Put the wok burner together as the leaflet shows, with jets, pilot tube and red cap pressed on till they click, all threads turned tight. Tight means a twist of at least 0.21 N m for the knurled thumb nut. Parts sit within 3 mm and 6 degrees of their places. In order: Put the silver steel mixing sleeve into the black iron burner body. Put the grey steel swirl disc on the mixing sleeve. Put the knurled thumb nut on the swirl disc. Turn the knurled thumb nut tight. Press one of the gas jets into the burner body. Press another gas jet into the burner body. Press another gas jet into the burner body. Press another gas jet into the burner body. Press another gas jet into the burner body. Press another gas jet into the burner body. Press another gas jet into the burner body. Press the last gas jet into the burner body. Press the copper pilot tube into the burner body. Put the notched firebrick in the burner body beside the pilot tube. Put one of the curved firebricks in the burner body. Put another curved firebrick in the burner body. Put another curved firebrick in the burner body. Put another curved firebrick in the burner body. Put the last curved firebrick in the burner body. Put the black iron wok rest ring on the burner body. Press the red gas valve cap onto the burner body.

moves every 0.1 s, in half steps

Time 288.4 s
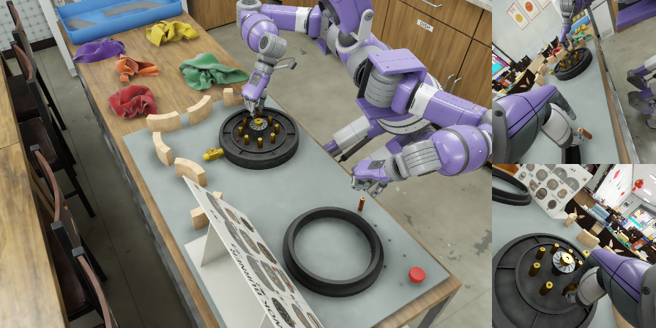C546 R501720519500600500436500423004t516534624i515561625m506545563r490543555e496679611 L573717430500600500582500442014t515474624i515432625m506457574r490460566e655682446

R500504502496500502500
R498506502494500504500
R498508502
R500510500
R500510500
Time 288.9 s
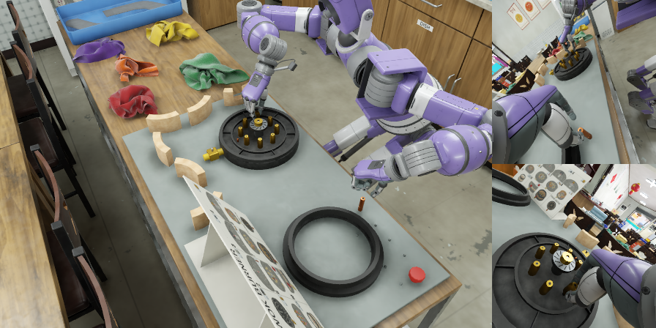C546 R500722519498600497436497423004t516534624i515561625m506545563r490543555e496681612 L573717430500600500582500442014t515474624i515432625m506457574r490460566e655682446

R500508500
R500508500t500513496
R500508500
R500508500
R500508500
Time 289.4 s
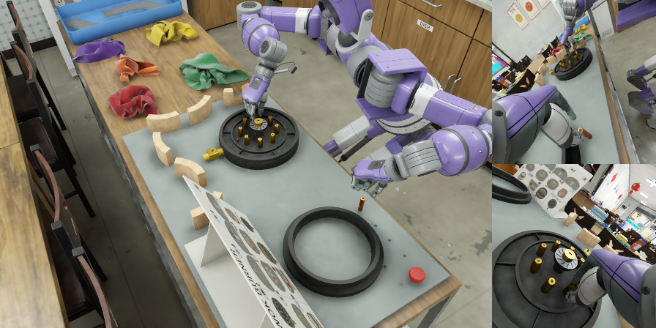C546 R500724519498600498436497423004t515534624i515561625m506545563r490543555e496682612 L573717429500600500582500442014t515474624i515432625m506457574r490460566e655682446

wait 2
Ri502487496
Rt501506498i501494498
Rt500499500i500501500
hold
Rt500498500i500502500
Rt500498500i500502500
Rt500496500i500504500
Rt500495500m500499505r500498505
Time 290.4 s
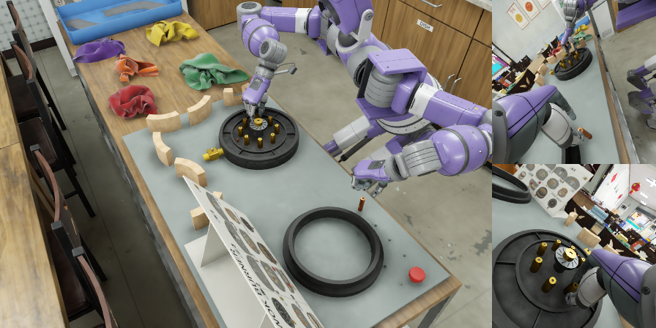C546 R500725519498600498436497423009t515530624i515565625m506545563r490543555e496683613 L573717430500600500582500442014t515474624i515432625m506457574r490460566e655682446

Rm500499504r500499505
Rm500500506r500499505
Rm500500503r500499506
R500500498502500500500r500499505
R502498496504500498500m500500502r500499504
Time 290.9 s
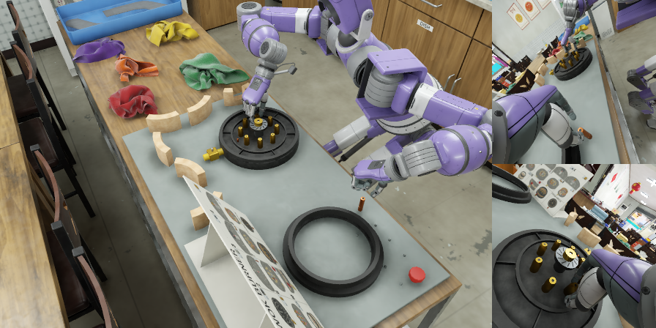C546 R500725519498600498436497423014t515527624i515567626m506544569r490540564e496682612 L573717430500600500582500442014t515474624i515432625m506457574r490460566e655682446

R502498496504500496500m500500502r500500502
Rm500500502
Rm500500502
Rm500500502
Rt500501500i499499500m500500504
Rt501505500i500495500
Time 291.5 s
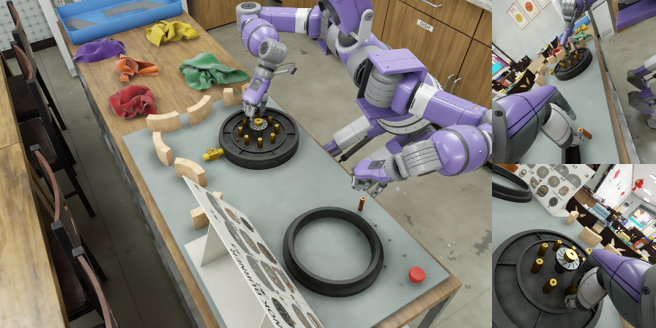C546 R501724519500600500436500423013t515527624i515567626m507543573r490540566e496682611 L573717430500600500582500442014t515474624i515432625m506457574r490460566e655682446

Rt500505500
Rt500505500i500494500
Rt500505500i501494500
Rt500502500i501494500
Rt501507498i502492497m500500499
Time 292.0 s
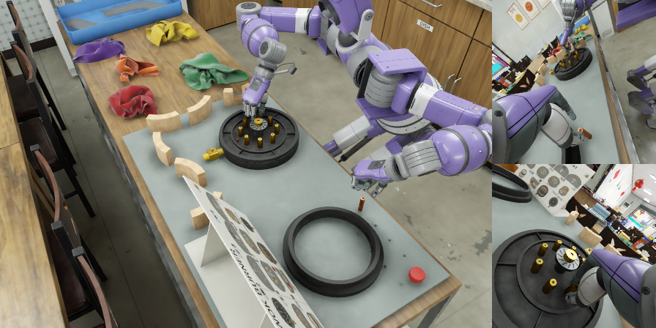C546 R501724519500600500436500423006t515532625i516561626m507544575r490540566e496682611 L573717429500600500582500442014t515474624i515432625m506457574r490460566e655682446

Rt502518493i503482492m500500497r500500497
Rt503528488i504474487
Rt503528488m500500497r500500497
Ri504474488m500500497r500500497
Rt504521492i501478491m500500497
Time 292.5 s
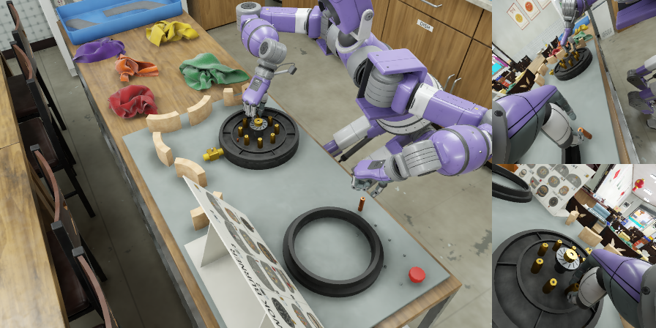C546 R501724519500600500436500423002t513534623i517560625m507544570r490540562e496682611 L573717430500600500582500442014t515474624i515432625m506457574r490460566e655682446

Rt505512496i499486495m500500497r500500497
Rt505511497i501488496m500500497r500500497
Rm500500497
Rm500500497r500501497
Rt501513496m500500497
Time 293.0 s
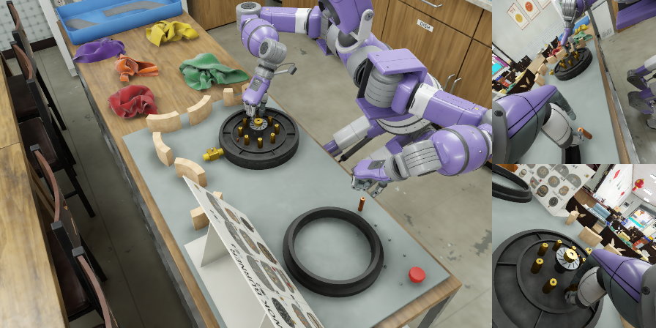C546 R501724519500600500436500423004t517533624i516560625m507544566r490541557e496682611 L573717430500600500582500442014t515474624i515432625m506457574r490460566e655682446

hold
Rt500514496i502487496m500501498r500501499
Ri502486495m500501498
Rr500502499
Rt501515495i503485494
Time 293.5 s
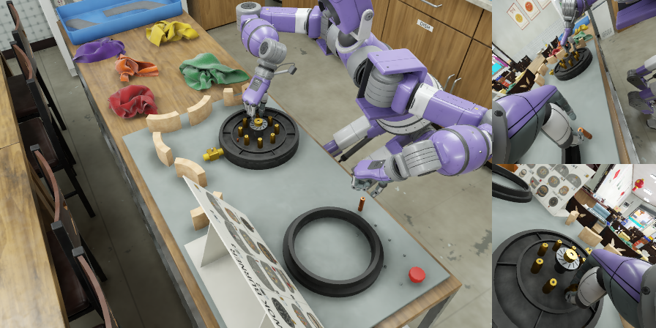C546 R501724519500600500436500423005t516533624i516560625m507545563r490542556e496682611 L573717430500600500582500442014t515474624i515432625m506457574r490460566e655682446

hold
Rt501516494i503484494
Rt501517494
Rt502526489i504475489
Rt503530487i505470486
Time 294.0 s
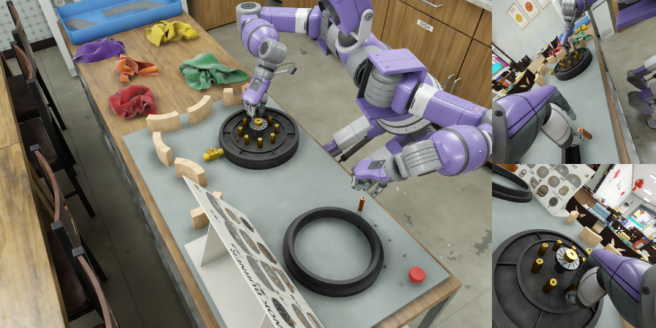C546 R501724519500600500436500423004t516534624i516560625m507545563r490544555e496682611 L573717430500600500582500442014t515474624i515432625m506457574r490460566e655682446

Rt503531486i505470485
Ri506470485
Rt503527489i505474488
Rt503522492i503478491
hold
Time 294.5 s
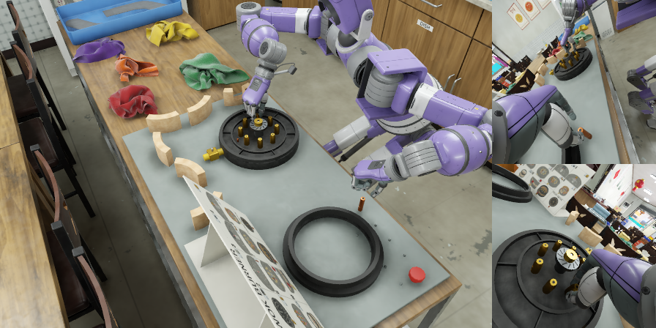C546 R501724519500600500436500423004t515534624i516560625m507545563r490544555e496682611 L574717429500600500582500442014t515474624i515432625m506457574r490460566e655682446

hold
hold
hold
hold
hold
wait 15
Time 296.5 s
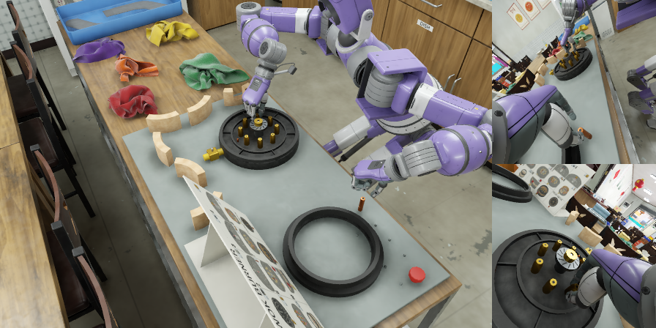C546 R501724519500600500436500423004t515534624i516560625m507545563r490544555e496682611 L573717430500600500582500442014t515474624i515432625m506457574r490460566e655682446

R500510500
R500520500
R500528502t503525490i504476489
R498536502t504529487i505471486
R498532502t504533484i506467482e500510502
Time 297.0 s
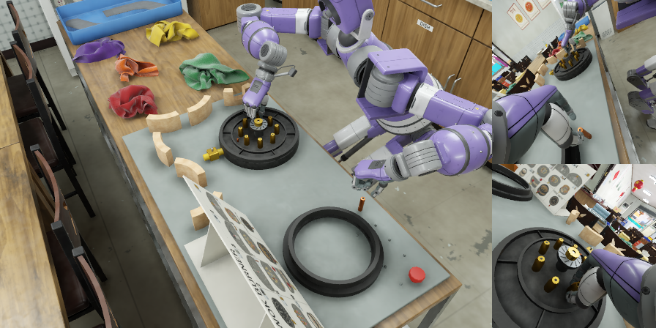C546 R501727518499600499436499423003t515533624i517558625m507545563r490544555e496684611 L574717430500600500582500442014t515474624i515432625m506457574r490460566e655682446

R500520502t505538480i506464479
Rt506541477i507461475
Rt507545473i509458471
hold
R498524502t508544473
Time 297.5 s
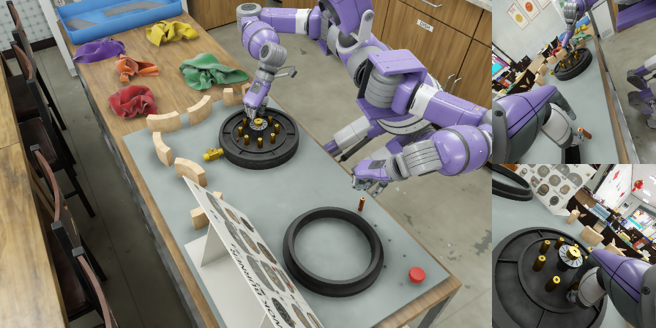C546 R501727518499600499436499423002t514535623i516559624m507545563r490544555e496683611 L574717430500600500582500442014t515474624i515432625m506457574r490460566e655682446

R498528502
R496532502
R496536502
hold
hold
R496526502
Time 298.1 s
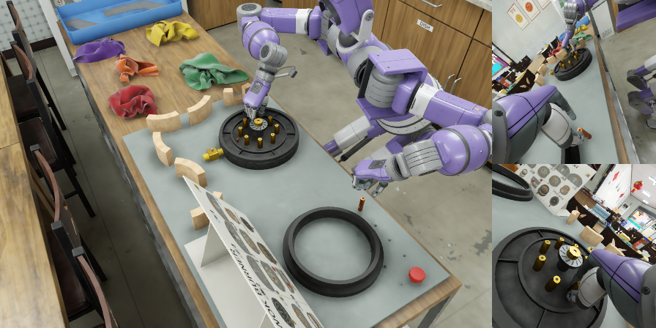C546 R501727518499600498436498423002t514535623i516559624m507545563r490544555e496684611 L574717430500600500582500442014t515474624i515432625m506457574r490460566e655682446

R498516502
R498508502
R498502502t506534482i507466481
R498500500t502512496i502487496
Rt500499500i500501500
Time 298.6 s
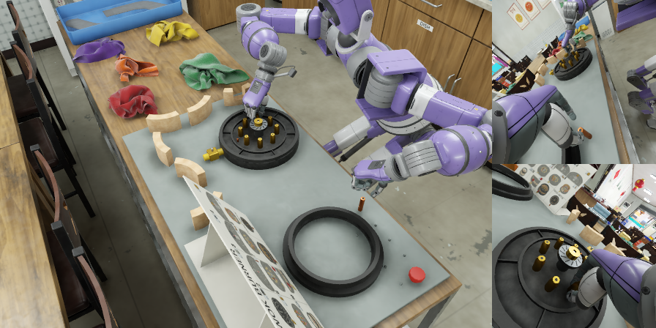C546 R501727519500600500436500423003t514534623i516560625m507545563r490544555e496683611 L574717429500600500582500442014t515474624i515432625m506457574r490460566e655682446

Rt500499500
Rt500499500i500502500
Rt500499500i500502500
Rt500494500i500506500m500500502r500499502
Rt500492500i499509500m500499506r500499505
Rt500492501i499510501m500498507r500499505
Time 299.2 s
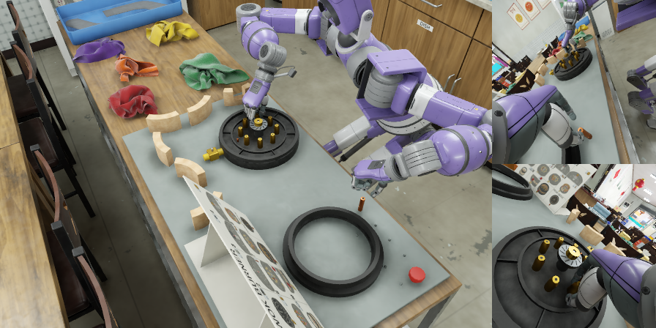C546 R501727519500600500436500423012t514528623i516566624m507544565r490543557e496683611 L573717430500600500582500442014t515474624i515432625m506457574r490460566e655682446

Rt501494501i499509501m500499507r500499505
R500498500t501498501i499504501m499500507r500498507
R498490500t501509499i500494499m499500504r500498505
R500480500t502524494i503478495m499500500r500499501
R500484500t504537485i506465486m500500497r500500497
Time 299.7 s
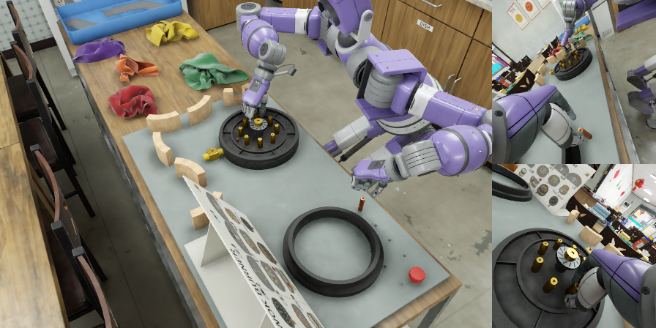C546 R501725519500600500436500423007t516532623i516565624m506543573r490540565e495682611 L573717430500600500582500442014t515474624i515432625m506457574r490460566e655682446

Rt499497501i499503501m500500501r500500501
R500500500t499493502i499507502m500500502r500500501
Rm500500502
Rt500495501i500502501
Rt500496500i500501500m500500501r500500501
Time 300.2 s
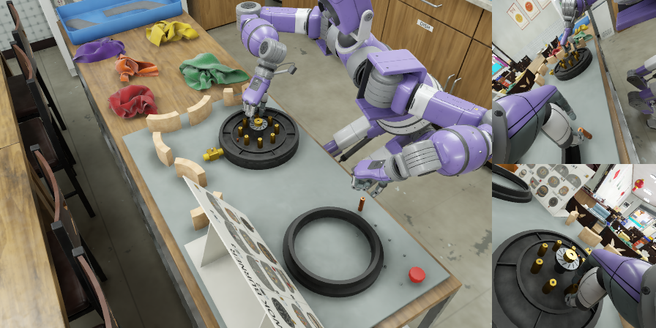C546 R501724519500600500436500423012t515528624i515568625m506543573r490540565e495682611 L573717430500600500582500442014t515474624i515432625m506457574r490460566e655682446

hold
hold
hold
Rt500501500
Rt500505500i500496500
hold
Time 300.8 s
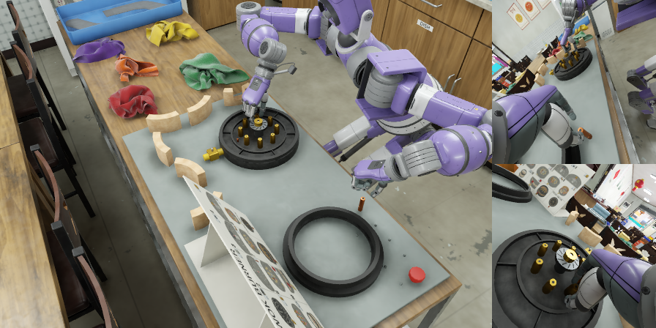C546 R501724519500600500436500423012t515528624i515567625m506543574r490540566e495682611 L573717430500600500582500442014t515474624i515432625m506457574r490460566e655682446

Rt500504500i500495500
Rt500504500i500495500
Ri500495500
Rt500504500i500495500
Rt500501500i500498500
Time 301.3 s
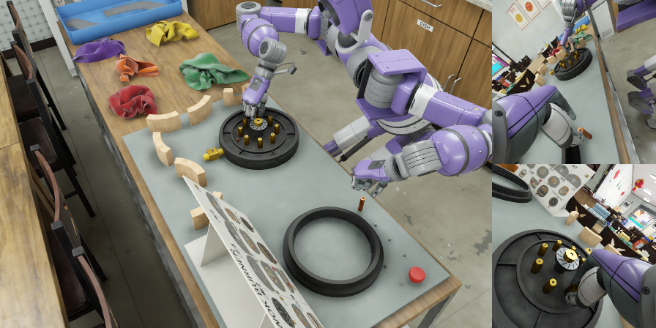C546 R501724519500600500436500423005t515532625i515562626m506543574r490540566e495682611 L573717430500600500582500442014t515474624i515432625m506457574r490460566e655682446

Rt501511497i502488496m500500498r500500499
Rt502521492i504479491m500500497r500500497
Rt503527488i505473487m500500497
Ri505475488m500500497r500500497
Rt503527488i504474488m500500497r500500497
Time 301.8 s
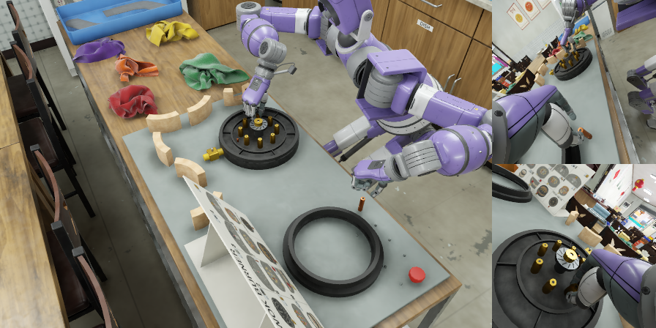C546 R501724519500600500436500423003t515534624i516560625m506543571r490540563e495682611 L573717430500600500582500442014t515474624i515432625m506457574r490460566e655682446

Rt504527489m500500497
Rm500500497r500500497
hold
R500506500t506540479i507462478m500500497r500501497
R500516500t508545473i509458472m500500497
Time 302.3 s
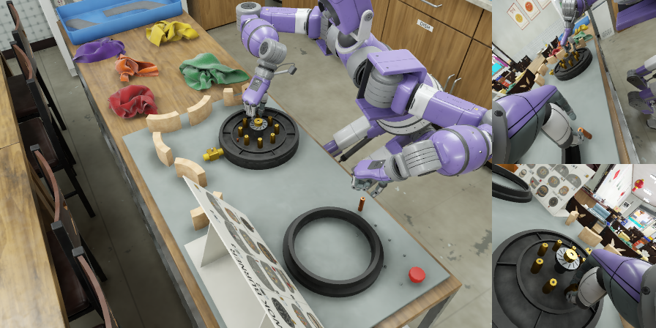C546 R501724519500600500436499423002t514534624i516559625m506543567r490541558e495682611 L574717430500600500582500442014t515474624i515432625m506457574r490460566e655682446

R500524500t508546472i509457471m500500497r500501498
R498534502m500501497r500501498
R498536502i510456471
R498534500
hold
hold
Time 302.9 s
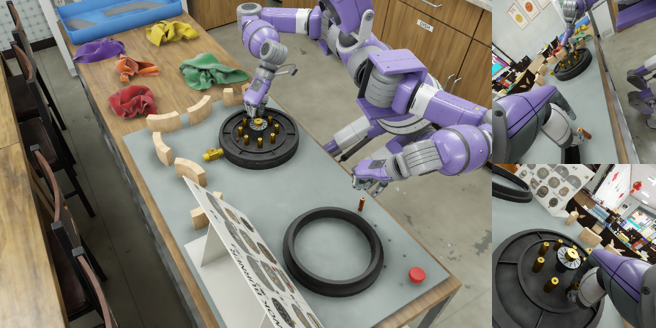C546 R501725519499600498436498423002t514536623i516560625m506544563r490542556e496683611 L574717430500600500582500442014t515474624i515432625m506457574r490460566e655682446

R496516500e500498498
R496502500
R498496500 L498500498
R498492500
hold
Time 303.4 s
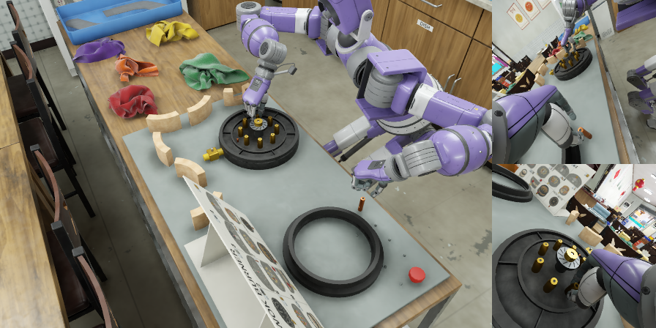C546 R501725519500600500436500423002t514536623i516561625m506544563r490542556e496682611 L574717429500600500582500442014t515474624i515432625m506457574r490460566e655682446

hold
Rt505535482i507464480r500501500 L496512498
Rt501513496i502486496 L494524496
Rt500499500i500501500r500499500 L496536496
Ri500502500r500499500 L498542498t499497500i500502500
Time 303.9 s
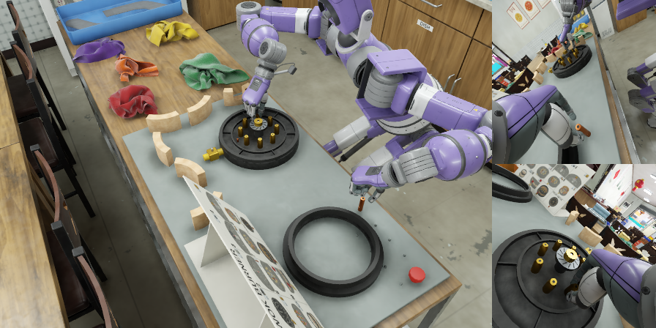C546 R501724519500600500436500423005t514533624i516562625m506544563r490542556e496681611 L573723429500600500582500442014t515474624i515432625m506457574r490460566e654682446

Rt500500499i500503500 L500536500t499495500i500504500
R500496500t500500499i500502500 L500526500t500495500
R500482500t500494500i499506500m500500502r500500502 L500514500t500496500i500504500
R498466502t501492500i499505500m500498504r500499505 Lt500496500i500504500
R494448512t501493501i499503500m500500506r500499507 Lt500496500i500504500
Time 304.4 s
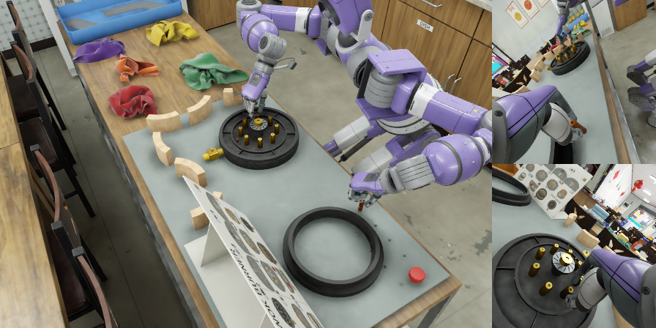C546 R500719519500600500436500423014t514526624i515568625m506543566r490541559e496679611 L573728429500600500582500443005t515467624i515438625m506457574r490460566e655683446

R486438528500498500500t501497501m500500506r500498506 Lt500496500i500504500
R472444554500494500500m500500503r500499505 Lt500496500i500505500
R461458574500492500500t500501500m500500502e539484582 Lt500498500i501505500
R455470584500492500500m500500502e547494586 Lt501491497i502509497m500500499r500500499
R455474584500492500500e551500582 Lt502480492i503518492m500500497r500500497
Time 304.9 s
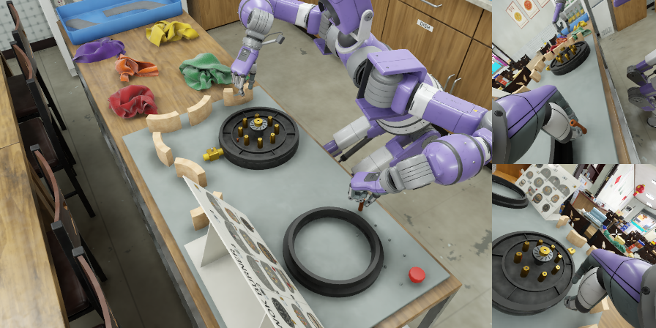C546 R491706536499600499441499420015t515525624i515568625m506543571r490540565e503674628 L573727429500600500582500442001t515465624i516441626m506457574r490460566e655683446

R453478586502490500500m500500502r500500501 Lt504472487i505525487e500506500
R453480586502490500500m500500502 Lm500500497r500500497
R457488582500492500500m500500502 Lt504473488i505525488m500500497r500500497
R461496574500494500500m500500502 Lm500500497
R472510552 Lm500500497r500500497
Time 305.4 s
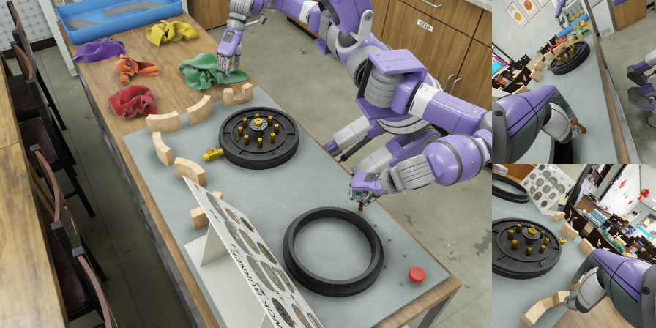C546 R479703558500600499447499415015t515526624i515568625m507543573r490540566e516676645 L573727429500600500582500442000t515463624i516442625m506456569r490460561e655684446

R482518532502498500500
R492514514502498500500 Lm500500497r500499497
R498504504
hold
Lm500500497r500499498
L500496500
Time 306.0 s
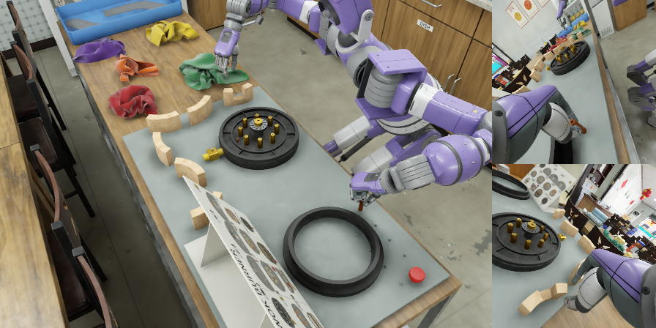C546 R477705561500600500447500415015t515526624i515568625m507543574r490540566e519677647 L573727429500600500582500442000t515463624i516442625m506456566r490459557e655684446

L500482500
L498462502500498500500m500499498r499499499
L486438506500494500500
L470424514500488500500
L448430526500480500500e478486474
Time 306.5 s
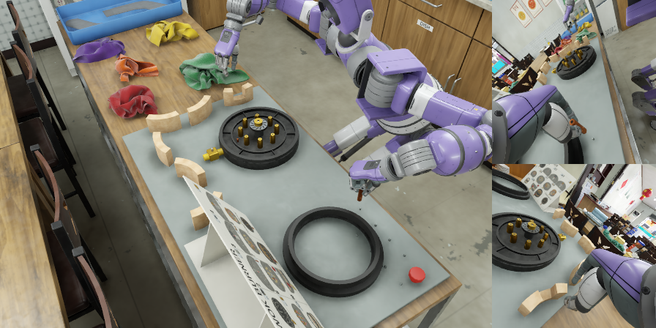C546 R477705561500600500447500415015t515526624i515568625m507543574r490540566e519677647 L569715430500600500585500447000t515463624i516442625m506455562r489457556e653681444

L428444537500474500500
L416466541500472500500
L410482545502472502500
L406492549502472502500
L408498549500474500500
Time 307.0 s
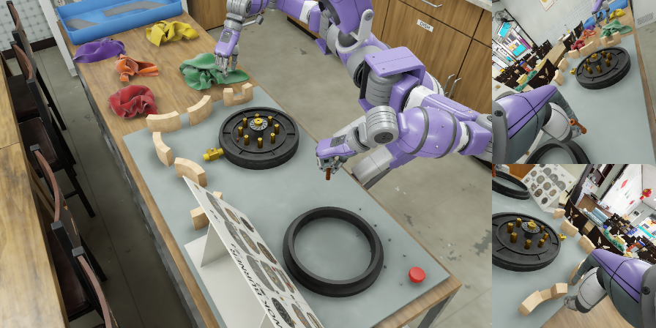C546 R477705561500600500447500415015t515526624i515568625m507543574r490540566e519677647 L546706441501600500595500470000t515463624i516442625m506455562r489457556e640674432

L410500551500472502500e408496447
L412500555500472502500
R500500500 L411500559500472502500
L415500561500472502500
L417500565500472502500
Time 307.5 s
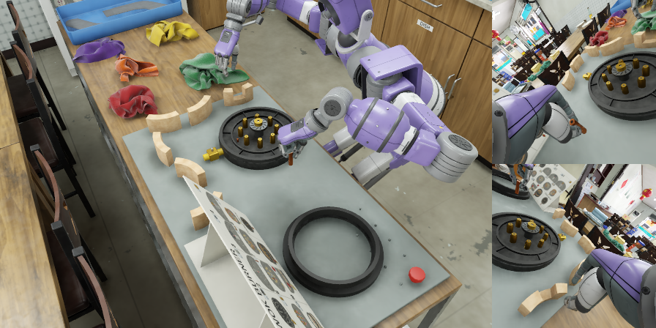C546 R477705561500600500447500415015t515526624i515568625m507543574r490540566e519677647 L522706457500600500600500495000t515463624i516442625m506455562r489457556e608676418

L421500571500472500500e340526489
L423500575500472500500e334518511
L425500577500472502500e338514531
L429502579500472502500e350508545
L431504579500472500500
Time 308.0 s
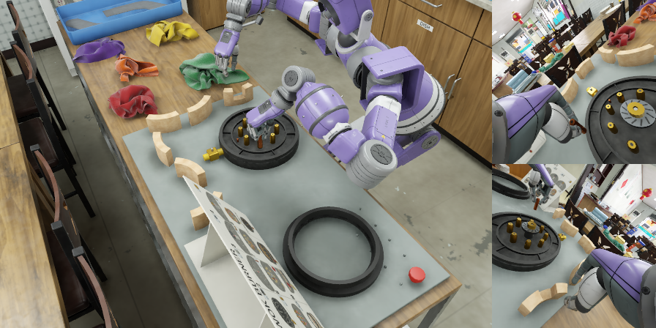C546 R477705561500600500447500415015t515526624i515568625m507543574r490540566e519677647 L500706477500600500598500522000t515463624i516442625m506455562r489457556e564681422

L435510579500474500500t505473488
L437518577500474500500e393496571
L452524558500482502500e432484555
L468528540500488502500e460492536
L482526524
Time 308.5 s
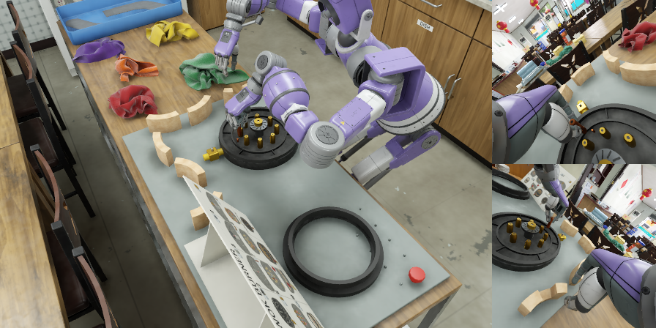C546 R477705561500600500447500415015t515526624i515568625m507543574r490540566e519677647 L486711494500600500591500541000t515463624i516442625m506455562r489457556e540680437

L490524512500498500500
L496516504
L500510502
hold
hold
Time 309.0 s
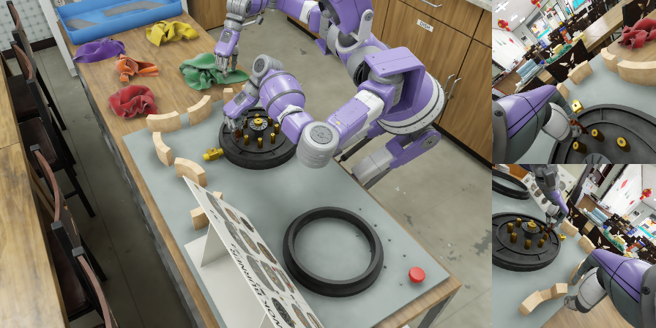C546 R477705561500600500447500415015t515526624i515568625m507543574r490540566e519677647 L484715495500600500591500542000t515463624i516442625m506455562r489457556e538682439

hold
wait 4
L500502500500500502500
L500506500498500504500
L502508500498500504500
L502508500
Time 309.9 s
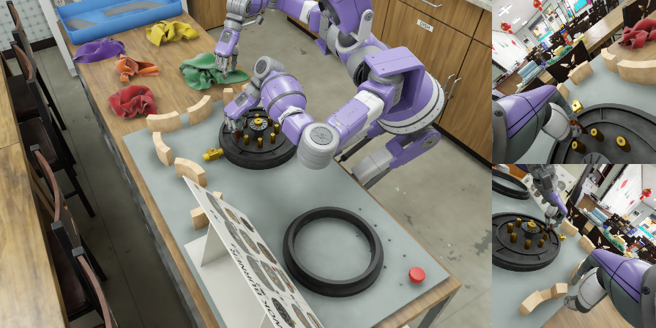C546 R477705561500600500447500415015t515526624i515568625m507543574r490540566e519677647 L484716495498600499591502542000t515463624i516442625m506455562r489457556e539683438

L500508500
L500510500
L500510500
L500508500
L500508500
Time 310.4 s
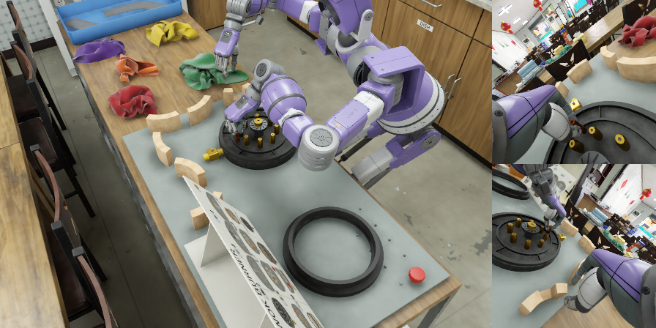C546 R477705561500600500447500415015t515526624i515568625m507543574r490540566e519677647 L484719495498600499591502542000t515463624i516442625m506455562r489457556e539684438

L500508500
L500508500
L500504500
hold
hold
L500510500t508462479i508536479m500500501
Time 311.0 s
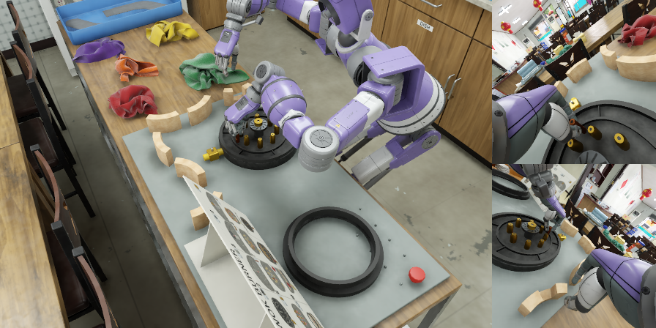C546 R477705561500600500447500415015t515526624i515568625m507543574r490540566e519677647 L484720495498600499591502542000t515463624i516442625m506455562r489457556e539685438

L500518500t509456472i510541472
L500526500t509455471i510542471
L500532500
Lt507458473i510544470m500500499
L500530498
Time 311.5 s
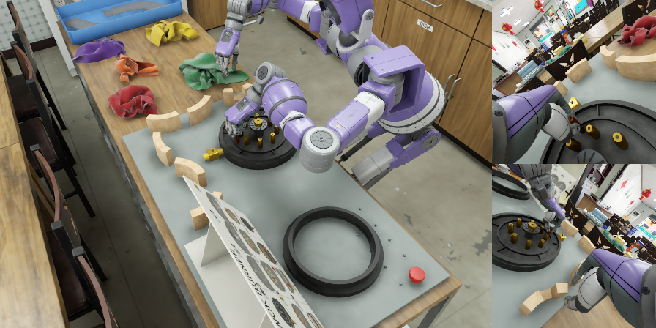C546 R478705561499600500447500415015t515526624i515568625m507543574r490540566e519677647 L485721496496600499591504542000t515459622i515438625m506455563r489457556e539686438

hold
hold
L500526498
L502528498
L504530498
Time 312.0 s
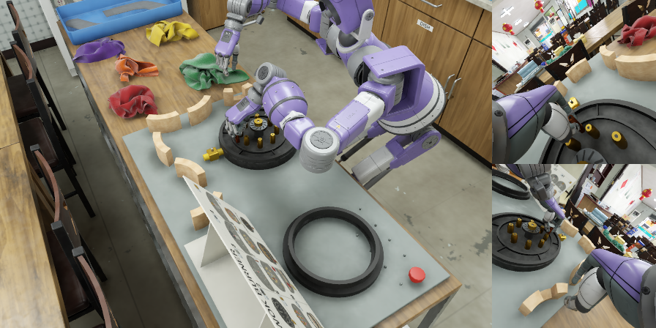C546 R478705561500600500447500415015t515526624i515568625m507543574r490540566e519677647 L485721496496600499591504542000t514457621i516437625m506455562r489457556e539686438

L504530498
L502532498
L500534498t507464476
hold
hold
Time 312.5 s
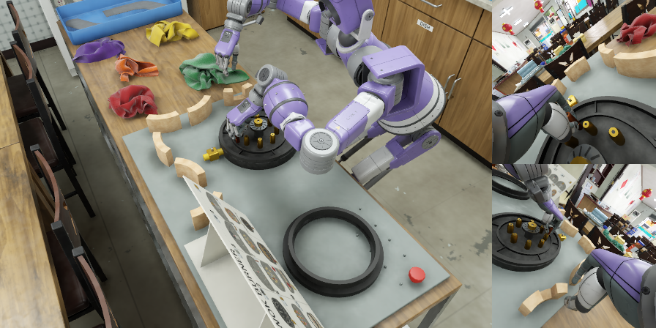C546 R478705561500600500447500415015t515526624i515568625m507543574r490540566e519677647 L486723496496600499591504542000t514454620i515435625m506455562r489457556e540687438

hold
L496514496
L496508496t506473484i508541480
L494504494t502490496i502515496
L492502494t500500499i500499500
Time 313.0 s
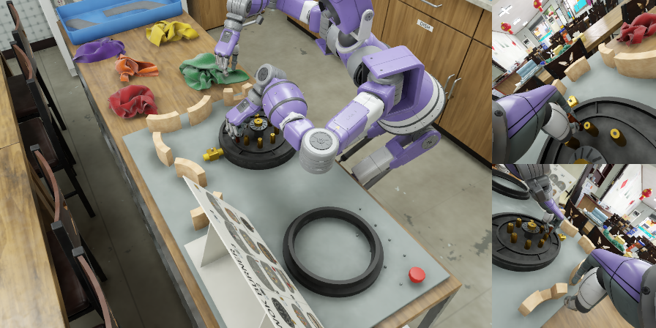C546 R478705561500600500447500415015t515526624i515568625m507543574r490540566e519677647 L485723496497600499591503541000t515457621i515436625m506455562r489457556e539687438

L494502496t500499499i500497500
Lt500499499i500496500
Lt500499499i500497500
Lt500498499i500499500
Li500501500
Lt500496499i500503500
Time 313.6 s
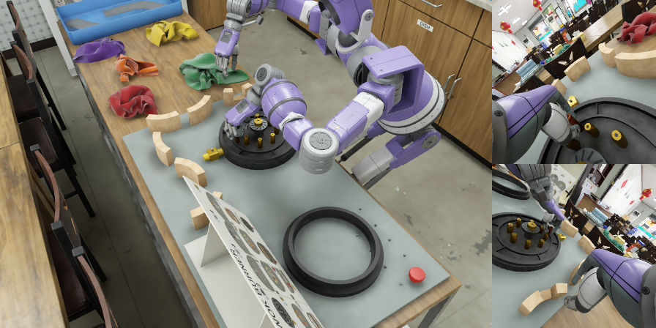C546 R477705561500600500447500415015t515526624i515568625m507543574r490540566e519677647 L485723496498600499591502542002t514461621i515432625m506455562r489457556e539687438

Lt500496498i500503500
Lt500495498
hold
Lt500495498
L500500500t500494498
Lt500493497
